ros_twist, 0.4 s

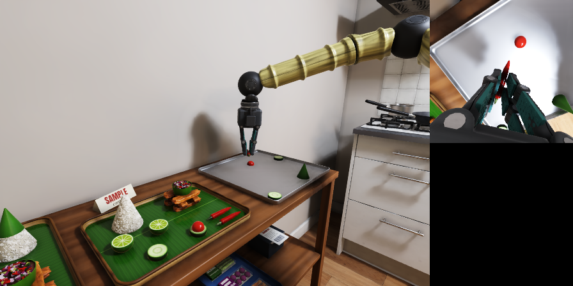R 807 -417 948, 1 -1 -100, -88 -48 0, 13. Camera 490 369 1195, 49 -83 -26, -86 -50 0

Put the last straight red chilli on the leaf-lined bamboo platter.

twist: {linear: {x: -0.021, y: 0.260, z: -0.004}, angular: {x: -0.01, y: -0.02, z: -0.79}}
gripper: {position: 0.011}
